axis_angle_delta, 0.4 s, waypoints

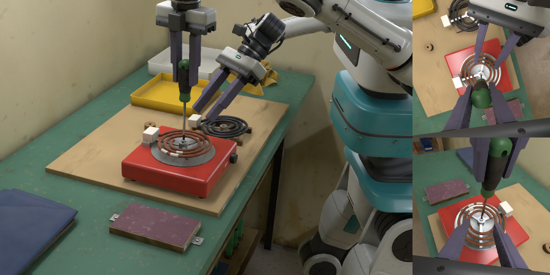R 468 13 166, 60 38 -70, 53 -85 0, 50. L 517 41 262, -2 -1 -100, -84 54 1, 33. Base. Camera 510 1202 714, -4 -89 -46, -100 2 4

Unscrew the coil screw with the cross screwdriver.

right position: 0.0 -0.1 0.1; rotation: 0.33 0.13 -0.93 0.2
left position: 0.0 0.0 1.1; rotation: 0.01 0.01 -1.00 41.1; gripper: 0.0
base: 0.0 0.0 0.0
